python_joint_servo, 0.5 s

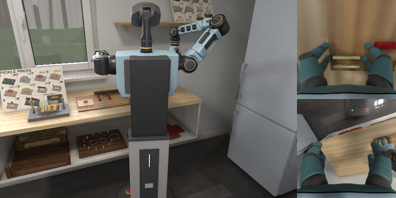R joints -6 136 28 126 -42 76 134, 348 -220 317, 0 0 -100, 0 100 0, 112, tips 19 -66 131, 19 66 131, -19 66 131, -19 -66 131. L joints 90 16 -115 85 -89 79 87, 450 89 29, -8 24 -97, 96 29 0, 82, tips 19 49 131, 19 -49 131, -19 -49 131, -19 49 131. Torso joints 748. Base. Camera -1078 95 656, 92 -9 -38, -9 -100 1
right.servo_j([-0.106, 2.380, 0.488, 2.198, -0.741, 1.330, 2.346])
right.gripper.move(0.112)
right.move_thumb(0.019, -0.066, 0.131)
right.move_index(0.019, 0.066, 0.131)
right.move_middle(-0.019, 0.066, 0.131)
right.move_ring(-0.019, -0.066, 0.131)
left.servo_j([1.565, 0.274, -2.012, 1.489, -1.554, 1.379, 1.510])
left.gripper.move(0.082)
left.move_thumb(0.019, 0.049, 0.131)
left.move_index(0.019, -0.049, 0.131)
left.move_middle(-0.019, -0.049, 0.131)
left.move_ring(-0.019, 0.049, 0.131)
torso.move(0.748)
base.move(0.000, 0.000, 0.000)

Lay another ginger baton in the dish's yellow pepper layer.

right.servo_j([-0.110, 2.381, 0.489, 2.195, -0.741, 1.330, 2.345])
left.servo_j([1.563, 0.274, -2.013, 1.486, -1.556, 1.376, 1.509])
left.gripper.move(0.009)
left.move_thumb(0.019, 0.013, 0.125)
left.move_index(0.019, 0.003, 0.117)
left.move_middle(-0.019, 0.001, 0.118)
left.move_ring(-0.019, -0.003, 0.118)
